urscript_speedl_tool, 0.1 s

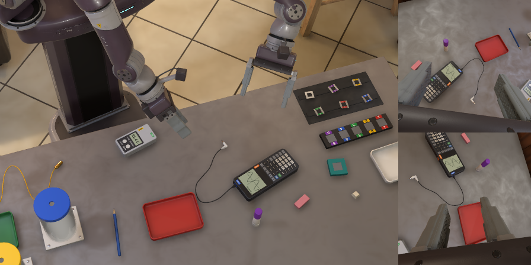R -7 1441 872, 57 77 -29, 18 -46 -87, 46. L 196 1372 921, -23 73 -64, -95 -4 30, 94. Camera 1695, 2 86 51, 100 -2 0

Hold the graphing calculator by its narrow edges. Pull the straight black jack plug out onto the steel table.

speedl(in_tool([0.095, 0.064, 0.122, 0.10, -0.34, -0.37]), a=5) # right
rq_move(173) # right
speedl(in_tool([-0.023, -0.056, 0.082, -0.38, -0.05, 0.62]), a=5) # left
rq_move(0) # left
